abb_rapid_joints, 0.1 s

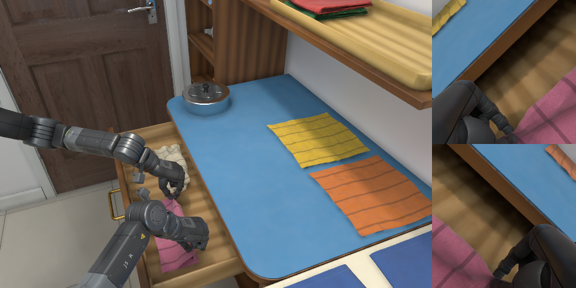R joints 48 18 -58 83 18 -67 46, 569 -61 698, 0 0 -100, 99 13 0, 0, tips 16 34 125, 18 48 125, 6 45 63, -10 43 56, -22 41 51. L joints 43 27 -50 87 23 -64 37, 568 142 697, 0 0 -100, -99 14 0, 0, tips 16 -35 124, 17 -49 125, 7 -45 63, -11 -43 56, -22 -42 51. Torso joints 237. Base. Camera 464 -615 1470, 25 75 -61, 94 -33 -3
T_ROB_R: MoveAbsJ [47.7,18.2,-57.7,82.5,18.0,-67.2,46.2], vmax, fine, tool0;
T_ROB_R: g_MoveTo 0.0;
T_ROB_R: Set_thumb [16.0,34.4,124.8];
T_ROB_R: Set_index [18.4,48.0,124.6];
T_ROB_R: Set_middle [6.3,44.6,62.9];
T_ROB_R: Set_ring [-10.4,42.7,56.2];
T_ROB_R: Set_little [-21.8,41.4,51.2];
T_ROB_L: MoveAbsJ [42.8,27.1,-49.8,87.0,22.9,-64.0,37.4], vmax, fine, tool0;
T_ROB_L: g_MoveTo 0.0;
T_ROB_L: Set_thumb [15.6,-34.5,124.4];
T_ROB_L: Set_index [17.1,-48.8,124.6];
T_ROB_L: Set_middle [6.6,-44.9,62.6];
T_ROB_L: Set_ring [-10.5,-42.6,56.2];
T_ROB_L: Set_little [-21.9,-41.6,51.2];
Set_torso [236.7];
Set_base [0.0,0.0,0.0];

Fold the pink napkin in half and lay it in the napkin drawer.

T_ROB_R: MoveAbsJ [49.2,16.9,-58.7,77.0,18.7,-63.4,45.5], vmax, fine, tool0;
T_ROB_R: Set_thumb [16.3,45.9,121.2];
T_ROB_R: Set_index [19.2,38.4,120.4];
T_ROB_R: Set_middle [6.3,44.1,63.7];
T_ROB_R: Set_ring [-10.7,43.0,56.1];
T_ROB_R: Set_little [-21.3,41.1,51.5];
T_ROB_L: MoveAbsJ [43.9,25.2,-50.0,81.5,22.9,-60.7,35.9], vmax, fine, tool0;
T_ROB_L: Set_thumb [15.7,-43.9,121.6];
T_ROB_L: Set_index [18.4,-41.4,121.7];
T_ROB_L: Set_middle [6.6,-44.4,63.3];
T_ROB_L: Set_ring [-10.7,-42.8,56.0];
T_ROB_L: Set_little [-21.5,-41.7,51.4];
